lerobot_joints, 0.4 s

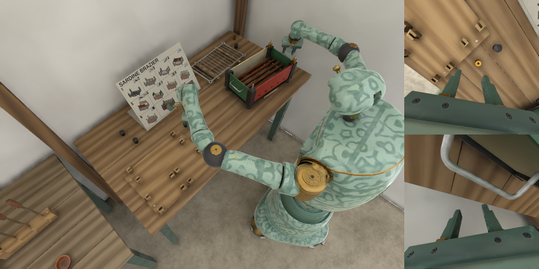R joints 81 63 -68 64 97 -98 -90, 564 -585 884, 14 -22 -97, 86 50 1, 44. L joints 102 27 -88 60 127 -114 -79, 636 223 955, 0 0 -100, 50 -87 0, 44. Torso joints 261. Base. Camera 145 660 1912, 36 -37 -85, -76 -65 -4
{"right_j1.pos": 80.6, "right_j2.pos": 62.8, "right_j3.pos": -67.5, "right_j4.pos": 63.8, "right_j5.pos": 97.1, "right_j6.pos": -98.1, "right_j7.pos": -90.0, "right_grip.pos": 40, "left_j1.pos": 102.3, "left_j2.pos": 26.9, "left_j3.pos": -87.5, "left_j4.pos": 60.3, "left_j5.pos": 127.2, "left_j6.pos": -114.3, "left_j7.pos": -78.8, "left_grip.pos": 40, "t1.pos": 260.9, "forward.pos": 0.0, "left.pos": 0.0, "turn_left.pos": 0.0}

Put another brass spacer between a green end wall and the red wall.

{"right_j1.pos": 80.6, "right_j2.pos": 62.7, "right_j3.pos": -67.5, "right_j4.pos": 63.5, "right_j5.pos": 97.2, "right_j6.pos": -98.1, "right_j7.pos": -90.1, "right_grip.pos": 40, "left_j1.pos": 102.3, "left_j2.pos": 26.8, "left_j3.pos": -87.5, "left_j4.pos": 60.2, "left_j5.pos": 127.3, "left_j6.pos": -114.3, "left_j7.pos": -78.8, "left_grip.pos": 40, "t1.pos": 260.9, "forward.pos": 34.1, "left.pos": -84.3, "turn_left.pos": 7.1}
